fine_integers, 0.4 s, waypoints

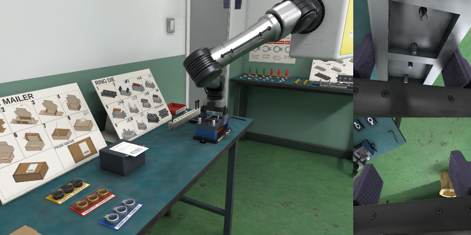R 597 -170 1393, 0 0 -100, 0 -100 0, 94. L 342 271 872, 0 0 -100, -96 -29 0, 90. Base. Camera -418 1217 1271, 69 -65 -31, -68 -73 0
59734,-16999,139323,31407,-1,4,9400,34226,27099,87163,25199,-18761,0,8999,0,0,0

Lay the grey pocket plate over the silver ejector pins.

59774,-16972,139349,31412,-2,10,9400,34293,27163,87068,25181,-18775,-8,9400,-1,7,0
